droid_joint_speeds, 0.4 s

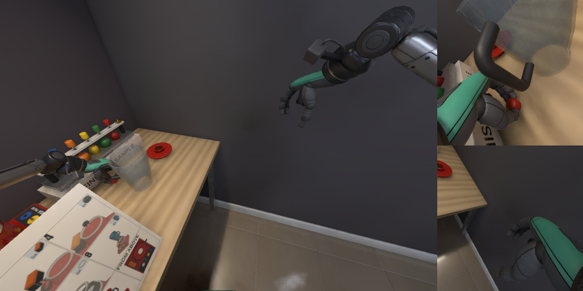R joints 85 61 -57 110 77 -84 31, 497 -217 366, -1 1 -100, 97 26 -1, 63, tips 15 7 125, 24 85 125, 6 85 125, -10 40 66, -22 39 59. L joints 66 65 -87 56 129 -41 -63, 534 487 28, 1 0 -100, -86 51 -1, 18, tips 15 -31 124, 24 -63 125, 7 -64 125, -10 -40 63, -21 -39 57. Torso joints 321. Base. Head 0 36. Camera 111 0 569, 78 0 -63, 0 -100 0

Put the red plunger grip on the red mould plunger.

[-0.01, 0.00, -0.01, 0.00, -0.01, 0.01, 0.00, 0.35, 0.000, 0.000, 0.000, 0.000, 0.000, 0.000, 0.000, 0.000, 0.000, 0.000, 0.000, 0.000, 0.000, 0.000, 0.000, 0.26, 0.16, -0.13, 0.22, -0.13, -0.08, 0.22, 0.97, -0.001, -0.004, 0.000, 0.000, 0.003, 0.000, -0.001, 0.004, -0.001, 0.000, 0.000, -0.007, 0.001, -0.001, -0.007, 0.004, 0.000, 0.000, 0.000, 0.00, 0.00]
